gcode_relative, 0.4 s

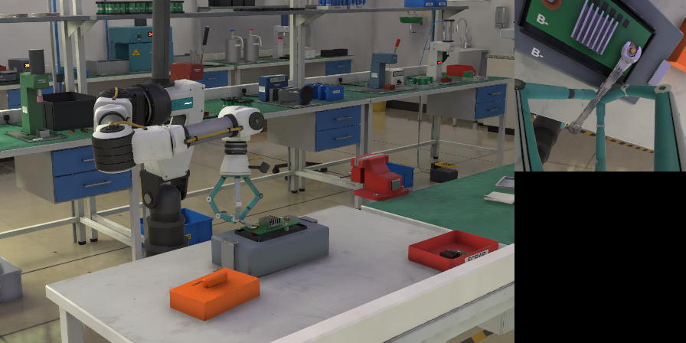R 435 -124 73, 10 -13 -99, -13 -98 12, 7, tips 0 -14 165, 1 6 166, -8 5 165. Base. Camera 1727 -1413 671, -67 71 -23, 73 68 -1

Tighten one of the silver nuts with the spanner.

G91 G1 X6.2 Y17.7 Z-0.1 A-0.5 B0.1 C-13.4 S3.5
